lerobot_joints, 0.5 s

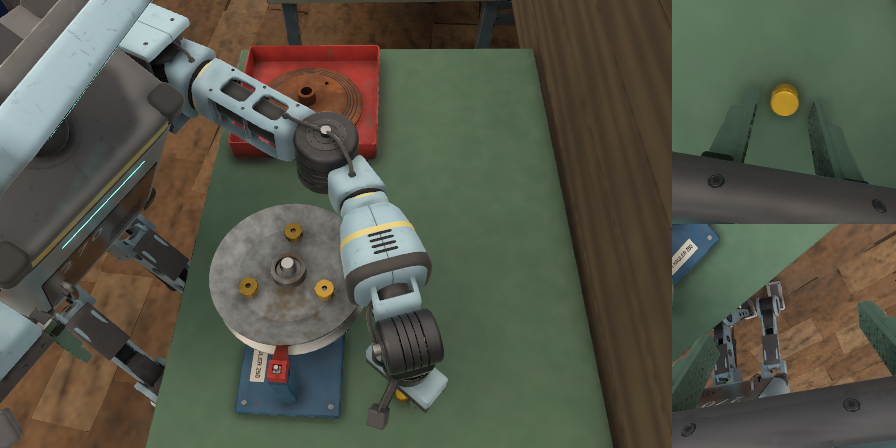R joints 20 136 45 115 -38 91 -131, 354 -247 355, 0 0 -100, 0 -100 0, 110. L joints 116 1 -91 48 -93 86 -57, 641 30 31, 1 1 -100, -97 24 -1, 40. Torso joints 356. Base. Camera 712 -211 882, -31 45 -84, 87 49 -6
{"right_j1.pos": 20.3, "right_j2.pos": 136.1, "right_j3.pos": 45.1, "right_j4.pos": 115.2, "right_j5.pos": -37.6, "right_j6.pos": 91.1, "right_j7.pos": -130.8, "right_grip.pos": 100, "left_j1.pos": 116.4, "left_j2.pos": 1.4, "left_j3.pos": -91.5, "left_j4.pos": 47.8, "left_j5.pos": -93.0, "left_j6.pos": 85.6, "left_j7.pos": -57.4, "left_grip.pos": 36, "t1.pos": 355.9, "forward.pos": 0.0, "left.pos": 0.0, "turn_left.pos": 0.0}

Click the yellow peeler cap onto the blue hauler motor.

{"right_j1.pos": 20.2, "right_j2.pos": 136.1, "right_j3.pos": 45.1, "right_j4.pos": 115.2, "right_j5.pos": -37.6, "right_j6.pos": 91.1, "right_j7.pos": -130.8, "right_grip.pos": 100, "left_j1.pos": 115.0, "left_j2.pos": 0.8, "left_j3.pos": -92.0, "left_j4.pos": 46.4, "left_j5.pos": -93.5, "left_j6.pos": 84.3, "left_j7.pos": -58.1, "left_grip.pos": 3, "t1.pos": 355.9, "forward.pos": 0.0, "left.pos": 0.0, "turn_left.pos": 0.0}
